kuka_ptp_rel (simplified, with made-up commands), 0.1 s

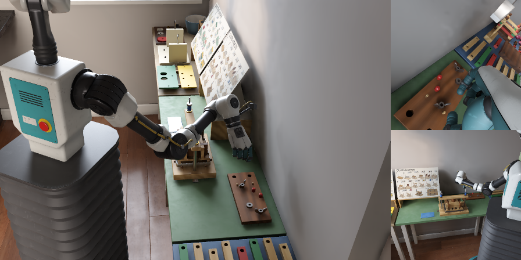R joints 28 23 67 -15 -112 118, 416 -518 140, 6 -6 -100, -70 -72 0, 18, tips 17 23 107, 17 70 108, 6 43 74, -10 41 66, -21 39 60. Torso joints 440. Base. Camera -898 -841 1195, 76 31 -57, 40 -92 3

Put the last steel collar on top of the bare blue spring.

PTP_REL {A1 -2.27, A2 1.53, A3 -0.10, A4 2.53, A5 0.87, A6 2.86}
GRIP(18.5)
